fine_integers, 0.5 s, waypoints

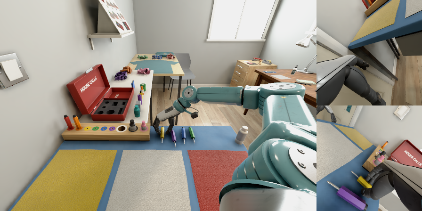R 441 -447 867, 1 12 -99, 76 65 9, 23, tips 15 28 124, 21 66 126, 4 66 125. L 332 106 794, -3 0 -100, -100 0 3, 96, tips 15 12 123, 21 -106 124, 4 -106 125. Base. Head -50 32. Camera 155 -68 1313, 55 -65 -53, -77 -64 0
44138,-44715,86702,-12926,-28147,-1782,2280,1525,2815,12444,2119,6601,12565,444,6589,12539,33214,10584,79434,22089,-22079,-339,9600,1515,1197,12310,2122,-10565,12424,413,-10618,12530,0,0,0,-8716,5584

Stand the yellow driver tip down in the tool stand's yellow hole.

44793,-45282,86689,-13562,-27770,-1391,2292,1504,2729,12447,2119,6501,12465,440,6600,12618,33215,10579,79428,22090,-22079,-340,9600,1515,1197,12310,2121,-10565,12424,412,-10618,12530,12,3,0,-8687,5604
